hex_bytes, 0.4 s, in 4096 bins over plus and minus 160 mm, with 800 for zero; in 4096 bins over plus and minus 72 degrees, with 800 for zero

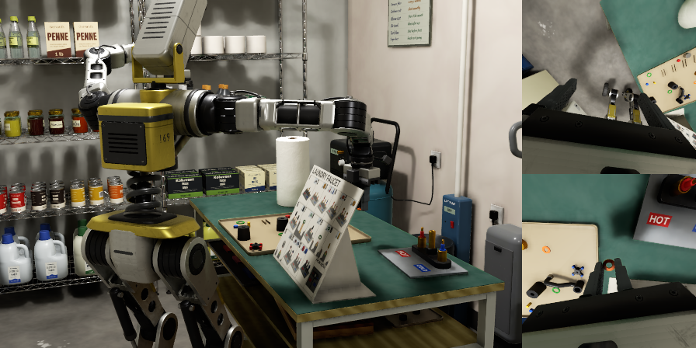R 290 452 1790, 0 100 0, 54 0 -84, 20. L -312 172 2227, 0 100 0, 91 0 -41, 110. Base. Camera 581, 0 19 98, 100 2 0

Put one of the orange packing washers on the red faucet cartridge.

A6EC047D08017FE839FEE800800800800800800000800800800
